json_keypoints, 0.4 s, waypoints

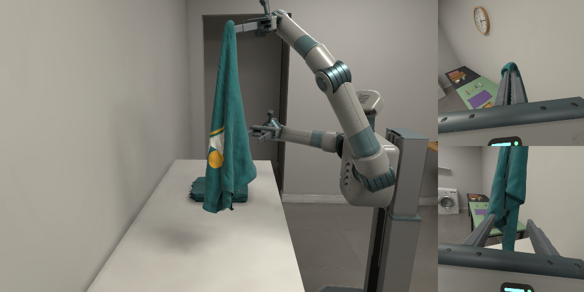R 574 94 469, 41 91 -5, 91 -41 -1, 77. L 633 285 917, 63 76 -17, 77 -64 0, 4. Base. Camera 518 1470 819, 14 -95 -27, -99 -14 -1
{"right": {"points": [525.1, -15.4, 474.5, 529.7, 113.9, 469.1, 618.1, 74.4, 468.4]}, "left": {"points": [556.9, 194.0, 938.2, 641.8, 277.1, 917.5, 623.4, 292.5, 917.5]}, "base": [0.0, 0.0, 0.000]}

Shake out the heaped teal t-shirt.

{"right": {"points": [544.7, 42.2, 468.3, 545.1, 168.4, 489.7, 628.6, 136.5, 489.6]}, "left": {"points": [556.7, 193.9, 938.3, 640.0, 278.4, 917.9, 624.7, 291.2, 917.9]}}
